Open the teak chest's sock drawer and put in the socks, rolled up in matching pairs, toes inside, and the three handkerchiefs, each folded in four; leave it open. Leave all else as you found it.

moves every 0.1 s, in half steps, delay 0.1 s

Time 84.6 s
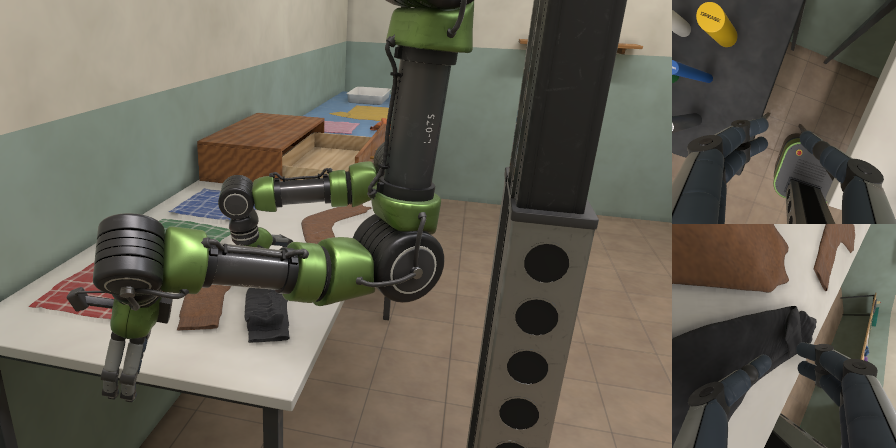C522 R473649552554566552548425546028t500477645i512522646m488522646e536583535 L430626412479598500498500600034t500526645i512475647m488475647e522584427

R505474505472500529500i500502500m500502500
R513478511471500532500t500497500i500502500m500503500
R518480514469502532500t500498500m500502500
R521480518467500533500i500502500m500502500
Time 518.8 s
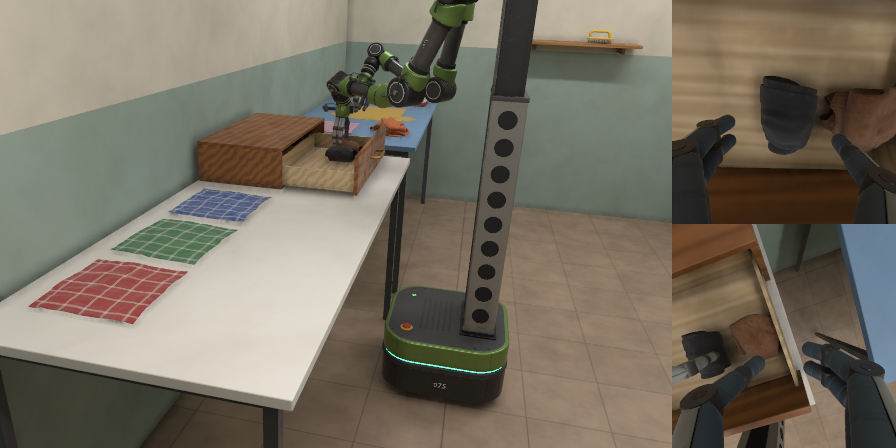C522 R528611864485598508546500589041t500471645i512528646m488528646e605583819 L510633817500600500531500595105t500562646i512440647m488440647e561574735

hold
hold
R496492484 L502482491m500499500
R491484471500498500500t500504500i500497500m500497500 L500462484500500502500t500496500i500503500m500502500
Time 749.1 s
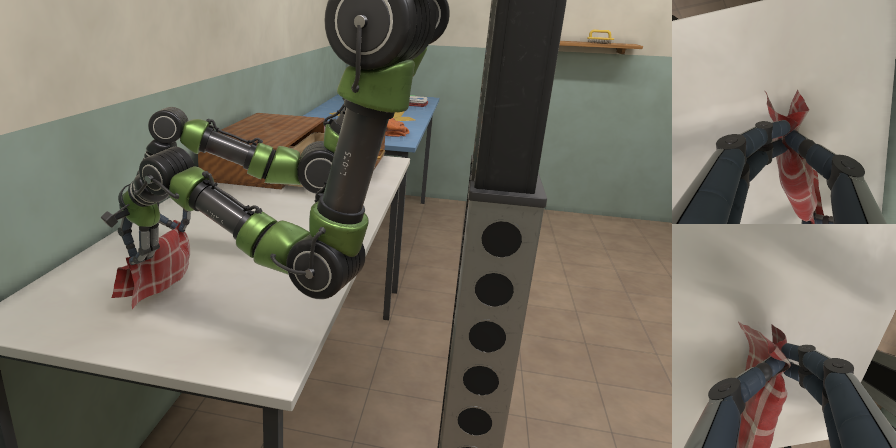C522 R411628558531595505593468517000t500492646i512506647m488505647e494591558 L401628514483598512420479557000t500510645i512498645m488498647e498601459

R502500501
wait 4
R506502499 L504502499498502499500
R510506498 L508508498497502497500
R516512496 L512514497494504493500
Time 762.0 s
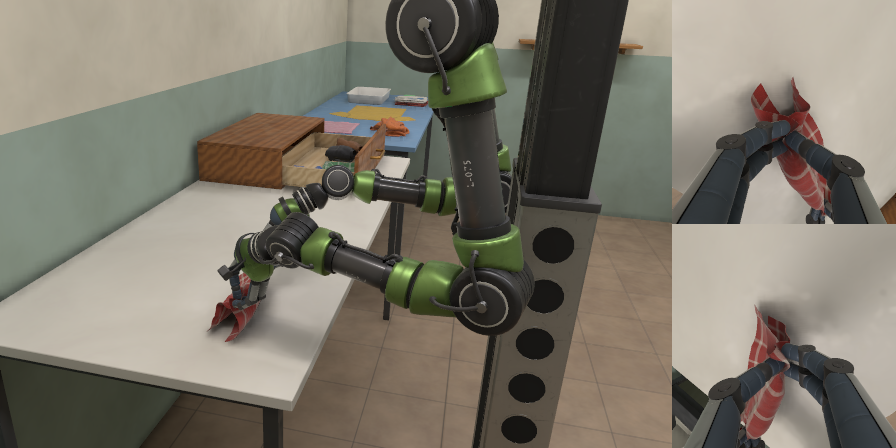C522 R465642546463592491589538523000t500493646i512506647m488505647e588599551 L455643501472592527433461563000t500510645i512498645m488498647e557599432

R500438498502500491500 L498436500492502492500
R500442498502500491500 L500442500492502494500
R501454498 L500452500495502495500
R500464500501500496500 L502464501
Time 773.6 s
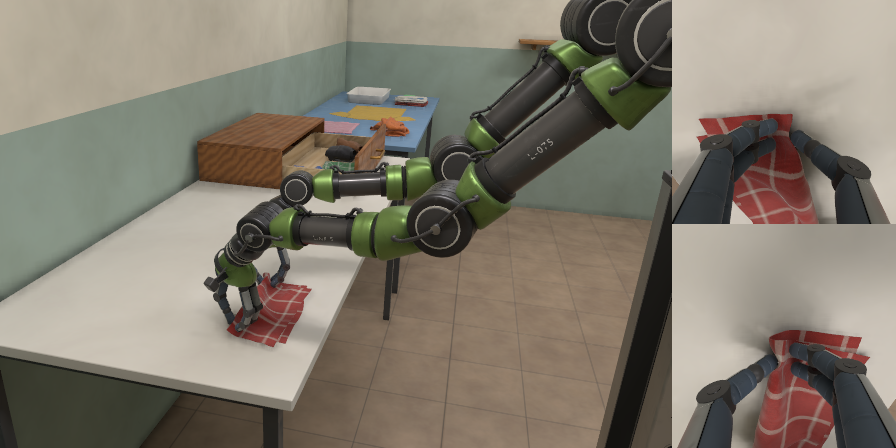C522 R463657547500600500600500510016t500483645i512516646m488515646e566581542 L452657502500600500417500556017t500517646i512484647m488483647e544580456

R494498501m500505500 L494498501
Rt500496500 Lt500503500
hold
hold
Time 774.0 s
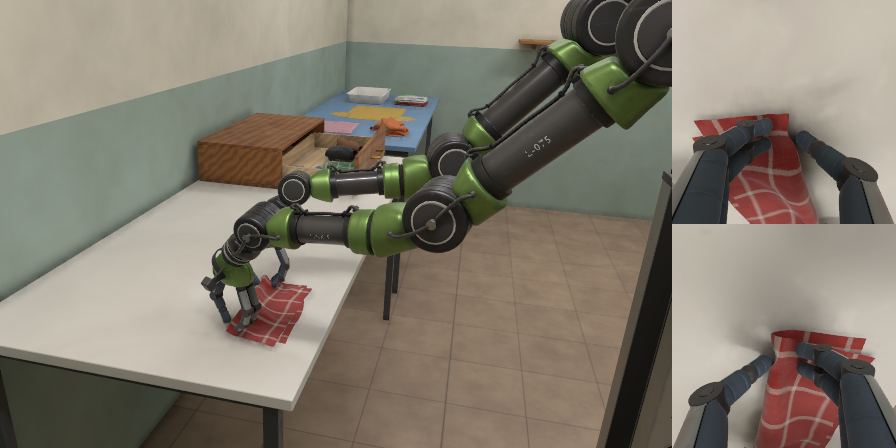C522 R462657547500600500600500510026t500478645i512521646m488521646e564580542 L451657502500600500417500556026t500522646i512479647m488479646e543579456

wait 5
R504486499t500499500i500501500m500501500 L501490498t500501500i500499500
R504472499500498500500t500497500i500503500m500503500 L501480498500502500500t500502500i500498500m500498500
R504454501500496500500 L503468497
R504442501500492500500t500496500i500504500m500504500 L503460495500504498500t500502500i500498500m500497500
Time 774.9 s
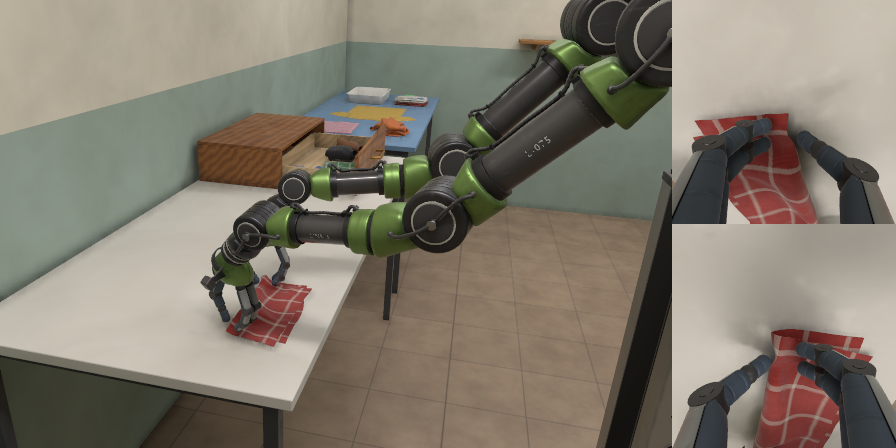C522 R462655547500600500599500510028t500477645i512522646m488522647e564580542 L451656502500600500417500556028t500523646i512478647m488478646e543579456

R504440501500486500500 L502450493500506500500i500498500
R506446499500478500500t500497500i500503500m500503500 L502444491500508500500t500502500i500498500m500498500
R507458494500472500500 L503444485
R508468492500468500500t500498500i500503500m500503500 L505444478t500502500i500498500m500498500
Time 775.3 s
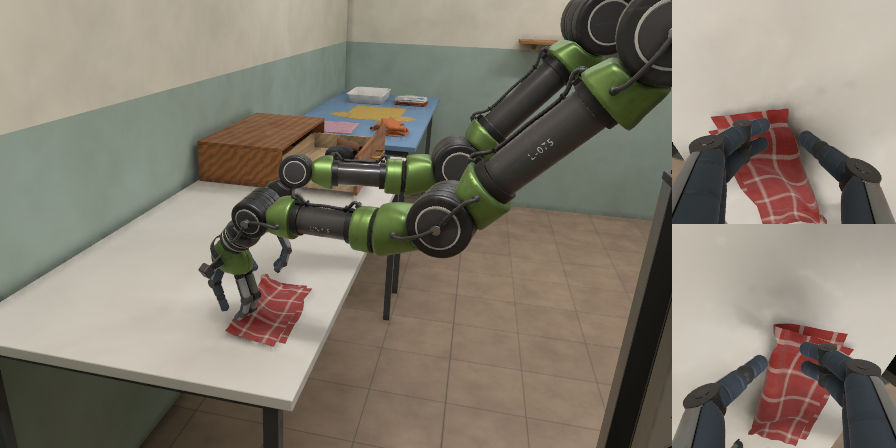C522 R462646547500600500599501517036t500473645i512526647m488526647e566582542 L451648501500600500419500558033t500525646i512476647m488476647e544581455

R509476487500466500500m500502500 L507450470m500499500
R510480483500466500500t500498500i500503500m500503500 L510454463t500502500m500499500
R511482479500466500500t500498500 L511460458t500501500i500499500m500499500
R511484477500466500500t500497500i500502500m500502500 L512464454t500501500i500499500
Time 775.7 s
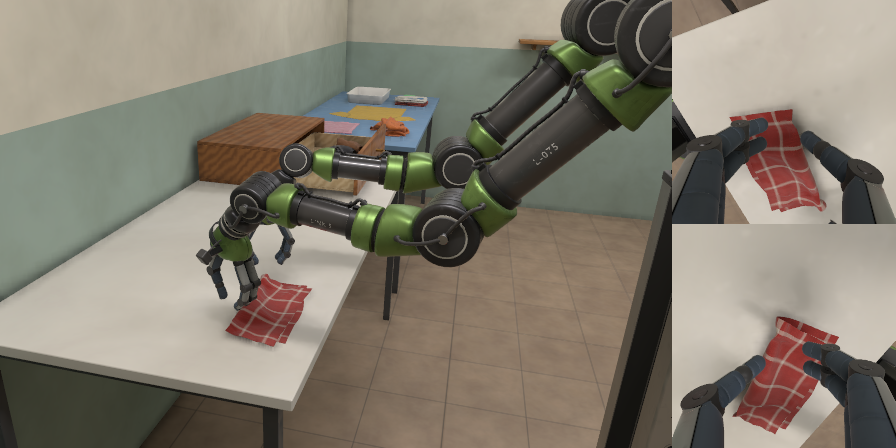C522 R464642546500600500594500535041t500471645i512528647m488528647e567582543 L452640497500600500420500559036t500527646i512474647m488474647e547583452

R511486477500466500500 L511464452i500499500m500499500
R510488475500466500500t500498500i500502500m500502500 L513466452t500501500i500498500m500499500
R510492475500466498500i500502500 L513466452m500499500
R510494475500466498500t500499500 L514466454t500501500m500499500
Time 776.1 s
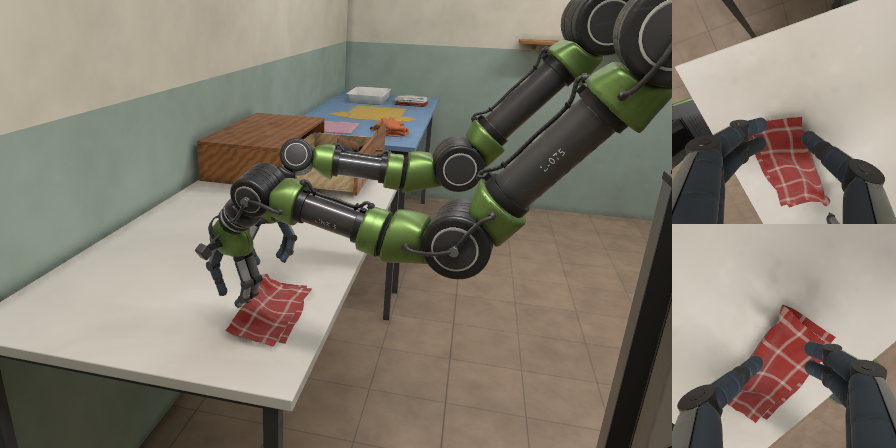C522 R465640542500600500585500553045t500468645i512530647m488530647e567582542 L453634489500600500420500559038t500528646i512473647m488473647e549586448

R508496475500466500500 L515464453m500499500
R508498475500466500500t500499500i500501500m500501500 L516462455
R508500473500466500500 L516460457
R508500473500466500500 L517460459t500501500m500499500
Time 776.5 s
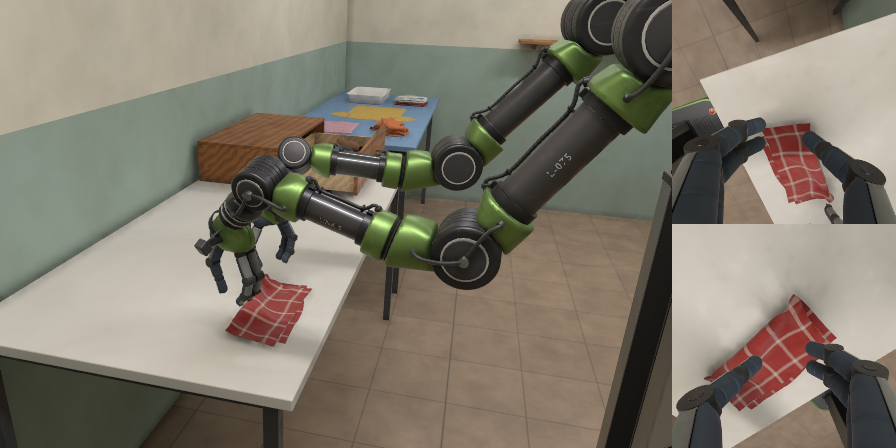C522 R466639538500600500573500569047t500467645i512532647m488531647e566581542 L455628481500600500420500559040t500529646i512472647m488472647e552588445

R508502471500466500500 L519460458
R505502470498464500500t500499500m500501500 L519460458
R505502470498466500500 L521462458
R505504470498466500500 L521462458i500499500
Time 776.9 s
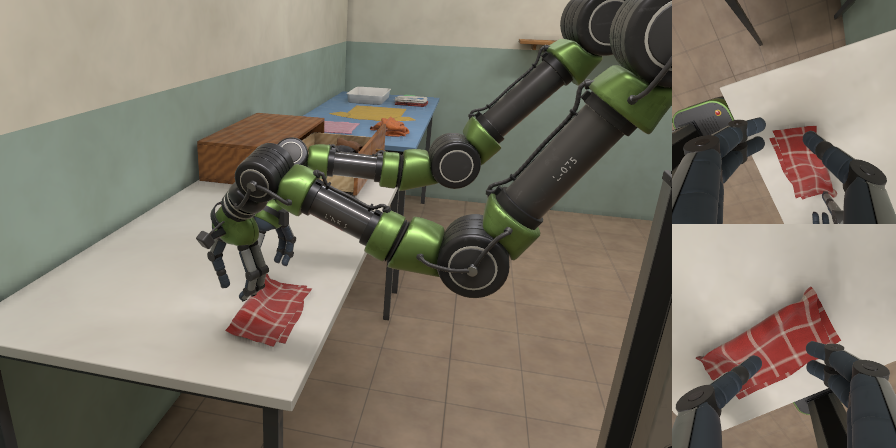C522 R467640533500600500557500582048t500467645i512532647m488532647e564580541 L458622474500600500420499560041t500529646i512472647m488472647e553590442

R505506468500466500500 L521462460
R504508466500466500500i500501500 L521460460
R502508467500468500500 L522464464
R503510470500470500500 L521466466
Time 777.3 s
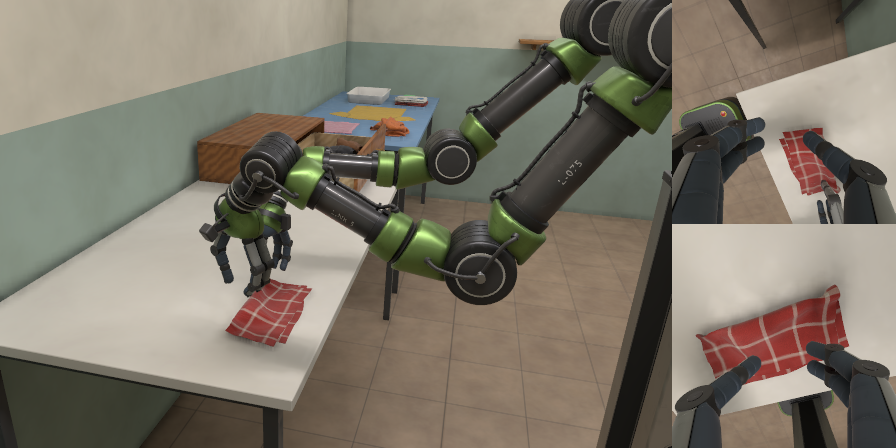C522 R467641528500600500540500592049t500466645i512532647m488533647e561577540 L461616467500600500420499560041t500530646i512471647m488472647e555591439

R503508477500476500500 L518474473
R504506483500482500500 L514478480
L510486489
hold
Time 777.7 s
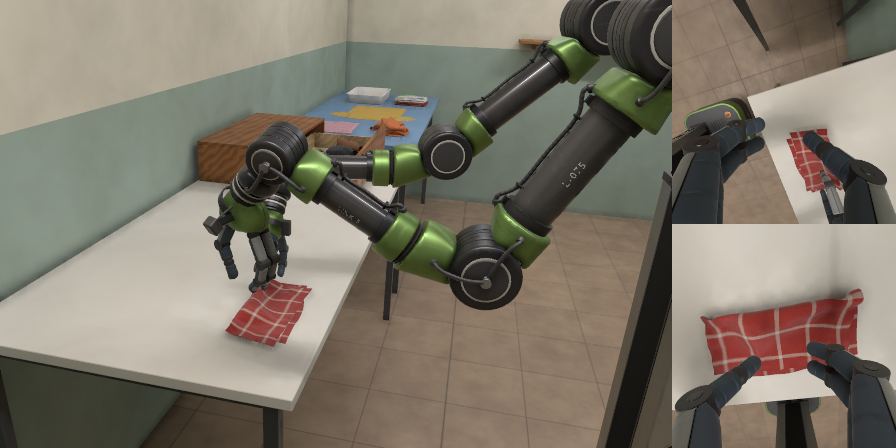C522 R467643523500600500526500597049t500466645i512533647m488533647e558574538 L464611462500600500420500560041t500530646i512471647m488472647e556592437

R503498497500498500500
hold
hold
hold
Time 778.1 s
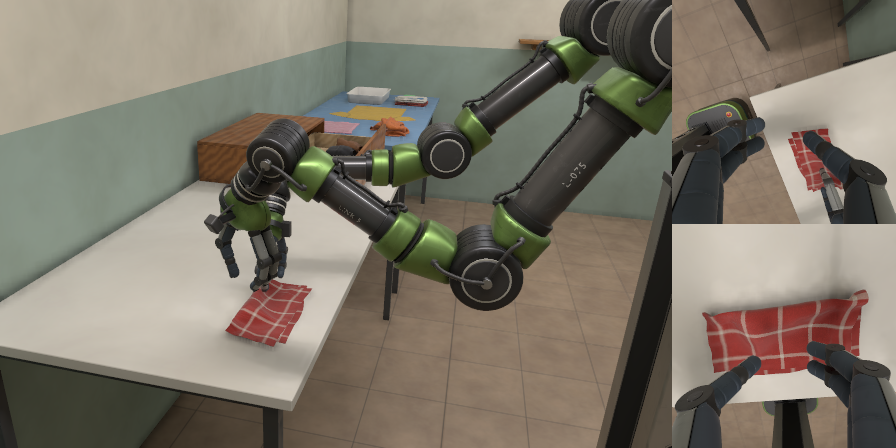C522 R468643522500600500523500597049t500466645i512533647m488533647e558574538 L465610462500600500420500560041t500530646i512471647m488472647e556592437

R502502501 L502504500
R502514501e494510501 L502516500e496514501
R502528501e494526501 L502530500e496530501
R502536501e496538501 L502536500e494538501
